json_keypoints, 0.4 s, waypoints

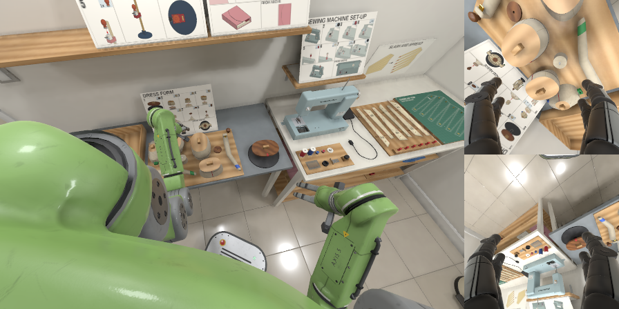R 371 -180 1096, 38 0 -93, 0 100 0, 126, tips 18 -74 147, 18 74 147, -18 74 147, -18 -74 147. L 451 490 980, 28 22 -93, -96 10 -27, 126, tips 18 73 147, 18 -73 147, -18 -73 147, -18 73 147. Base. Camera 94 28 1664, 48 21 -85, 40 -92 0
{"right": {"points": [326.0, -180.6, 1207.6, 371.0, -253.5, 1096.3, 371.0, -107.4, 1096.5], "thumb": [18.4, -73.9, 146.7], "index": [18.4, 73.7, 146.7], "middle": [-18.4, 73.7, 146.7], "ring": [-18.4, -73.7, 146.7]}, "left": {"points": [417.7, 463.2, 1092.0, 381.3, 496.7, 960.5, 521.5, 482.3, 999.3], "thumb": [18.4, 73.0, 146.6], "index": [18.4, -73.0, 146.6], "middle": [-18.4, -73.0, 146.6], "ring": [-18.4, 73.0, 146.6]}, "base": [0.0, 0.0, 0.000]}

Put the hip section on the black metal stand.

{"right": {"points": [326.3, -180.4, 1207.5, 371.4, -253.4, 1096.2, 371.4, -107.3, 1096.3], "thumb": [18.4, -73.8, 146.7], "index": [18.4, 73.6, 146.7], "middle": [-18.4, 73.6, 146.7], "ring": [-18.4, -73.6, 146.7]}, "left": {"points": [477.5, 457.5, 1092.4, 442.0, 501.8, 963.9, 565.5, 427.3, 987.1], "index": [18.4, -73.1, 146.5], "middle": [-18.4, -73.1, 146.5], "ring": [-18.4, 73.1, 146.5]}}
